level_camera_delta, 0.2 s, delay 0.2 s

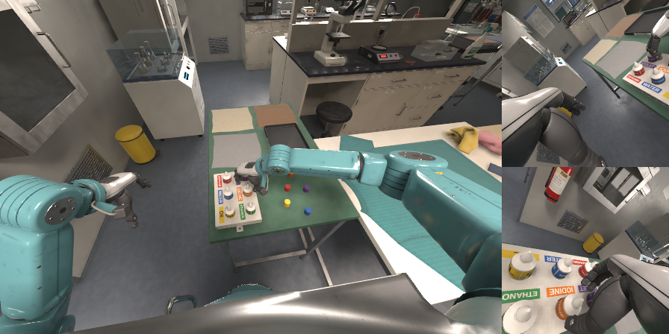R -14 538 362, 0 100 0, -81 0 58, 56, tips 15 12 124, 21 82 126, 4 82 125. L -298 407 217, 0 100 0, 14 0 -99, 96, tips 15 12 123, 21 -106 124, 4 -106 125. Base. Head -8 50. Camera 1427, 0 77 64, 100 0 0

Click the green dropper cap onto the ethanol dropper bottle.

R523462519499500500500t500500500i500500500m500500500 E499500
